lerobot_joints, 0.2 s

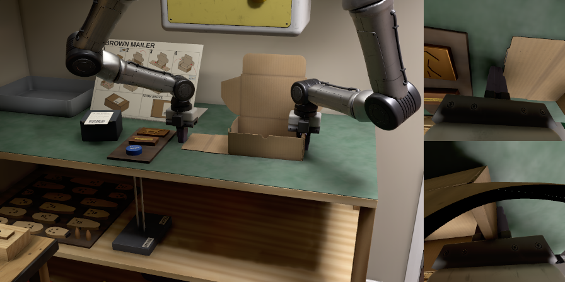R joints 11 22 -49 95 23 -85 44, 356 -127 866, 1 0 -100, 5 -100 0, 13. L joints 15 45 -60 98 38 -69 48, 336 269 852, 0 0 -100, -1 -100 0, 0. Torso joints 740. Base. Camera -1067 -268 1468, 88 27 -39, 29 -96 -1
{"right_j1.pos": 10.7, "right_j2.pos": 22.5, "right_j3.pos": -49.1, "right_j4.pos": 95.3, "right_j5.pos": 22.7, "right_j6.pos": -85.1, "right_j7.pos": 44.5, "right_grip.pos": 14, "left_j1.pos": 15.2, "left_j2.pos": 44.8, "left_j3.pos": -60.3, "left_j4.pos": 97.6, "left_j5.pos": 37.6, "left_j6.pos": -68.6, "left_j7.pos": 48.4, "left_grip.pos": 0, "t1.pos": 740.2, "forward.pos": 0.0, "left.pos": 0.0, "turn_left.pos": 0.0}

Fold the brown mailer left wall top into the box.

{"right_j1.pos": 10.5, "right_j2.pos": 22.2, "right_j3.pos": -49.4, "right_j4.pos": 93.7, "right_j5.pos": 22.5, "right_j6.pos": -83.9, "right_j7.pos": 44.2, "right_grip.pos": 14, "left_j1.pos": 15.3, "left_j2.pos": 44.1, "left_j3.pos": -60.4, "left_j4.pos": 97.9, "left_j5.pos": 37.0, "left_j6.pos": -69.3, "left_j7.pos": 49.1, "left_grip.pos": 0, "t1.pos": 739.3, "forward.pos": 0.0, "left.pos": 0.0, "turn_left.pos": 0.0}
